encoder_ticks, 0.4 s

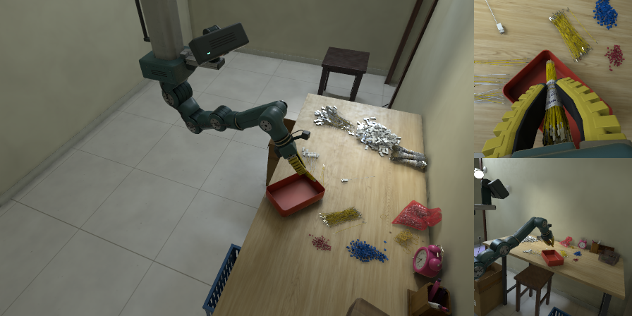R joints 11 40 65 21 3 -88 149, 621 -172 135, 61 -7 -79, 26 -92 28, 9. Torso joints 23. Base. Camera 679 -908 919, -28 64 -71, 93 38 -2
2175,2499,2787,2283,2081,1049,3740,9,23,0,0,2048

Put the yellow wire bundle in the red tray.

2209,2526,2747,2264,2173,1053,3704,8,23,0,0,2048
